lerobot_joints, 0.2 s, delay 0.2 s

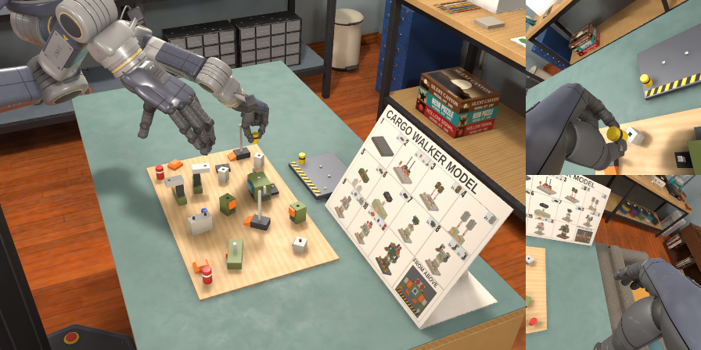R joints -66 83 51 102 -71 -97 -26, 483 -61 411, 0 0 -100, 100 0 0, 96, tips 15 -12 123, 21 106 124, 4 106 125, -13 107 122, -28 104 102. L joints 72 61 -95 93 24 -81 83, 487 424 118, -1 0 -100, -55 -83 1, 4, tips 15 -34 124, 15 -61 125, 7 -45 63, -10 -42 57, -22 -41 51. Torso joints 697. Base. Camera 827 -809 914, -20 78 -59, 97 25 -1
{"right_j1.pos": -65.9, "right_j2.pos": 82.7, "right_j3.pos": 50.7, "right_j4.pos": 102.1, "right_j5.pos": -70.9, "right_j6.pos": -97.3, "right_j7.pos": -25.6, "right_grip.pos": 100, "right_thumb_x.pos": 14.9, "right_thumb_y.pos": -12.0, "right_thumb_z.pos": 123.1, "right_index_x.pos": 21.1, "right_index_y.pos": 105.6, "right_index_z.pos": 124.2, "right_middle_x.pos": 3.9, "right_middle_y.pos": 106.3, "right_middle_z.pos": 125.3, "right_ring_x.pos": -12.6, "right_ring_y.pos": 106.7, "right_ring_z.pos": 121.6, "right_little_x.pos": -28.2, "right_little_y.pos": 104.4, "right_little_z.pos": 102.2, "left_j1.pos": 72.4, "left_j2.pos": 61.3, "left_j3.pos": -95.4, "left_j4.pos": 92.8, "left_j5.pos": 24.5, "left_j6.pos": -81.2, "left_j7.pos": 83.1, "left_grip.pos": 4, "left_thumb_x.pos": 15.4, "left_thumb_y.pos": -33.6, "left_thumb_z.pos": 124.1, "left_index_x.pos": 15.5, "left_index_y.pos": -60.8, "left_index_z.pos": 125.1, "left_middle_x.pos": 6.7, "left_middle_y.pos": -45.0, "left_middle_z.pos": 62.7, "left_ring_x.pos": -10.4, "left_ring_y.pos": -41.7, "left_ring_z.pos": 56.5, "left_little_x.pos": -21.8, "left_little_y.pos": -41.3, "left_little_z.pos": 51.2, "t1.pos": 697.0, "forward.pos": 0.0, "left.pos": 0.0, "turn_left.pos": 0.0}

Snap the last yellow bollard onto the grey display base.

{"right_j1.pos": -66.0, "right_j2.pos": 82.7, "right_j3.pos": 50.7, "right_j4.pos": 102.2, "right_j5.pos": -70.9, "right_j6.pos": -97.4, "right_j7.pos": -25.6, "right_grip.pos": 100, "right_thumb_x.pos": 14.9, "right_thumb_y.pos": -12.0, "right_thumb_z.pos": 123.1, "right_index_x.pos": 21.1, "right_index_y.pos": 105.6, "right_index_z.pos": 124.3, "right_middle_x.pos": 3.9, "right_middle_y.pos": 106.3, "right_middle_z.pos": 125.3, "right_ring_x.pos": -12.6, "right_ring_y.pos": 106.7, "right_ring_z.pos": 121.6, "right_little_x.pos": -28.2, "right_little_y.pos": 104.3, "right_little_z.pos": 102.2, "left_j1.pos": 55.9, "left_j2.pos": 63.3, "left_j3.pos": -92.3, "left_j4.pos": 71.8, "left_j5.pos": 29.2, "left_j6.pos": -64.9, "left_j7.pos": 72.2, "left_grip.pos": 0, "left_thumb_x.pos": 16.3, "left_thumb_y.pos": -47.8, "left_thumb_z.pos": 119.2, "left_index_x.pos": 17.7, "left_index_y.pos": -47.2, "left_index_z.pos": 120.3, "left_middle_x.pos": 6.6, "left_middle_y.pos": -44.5, "left_middle_z.pos": 62.9, "left_ring_x.pos": -10.4, "left_ring_y.pos": -42.7, "left_ring_z.pos": 56.0, "left_little_x.pos": -21.4, "left_little_y.pos": -41.4, "left_little_z.pos": 51.2, "t1.pos": 697.1, "forward.pos": 0.1, "left.pos": 0.1, "turn_left.pos": 0.0}
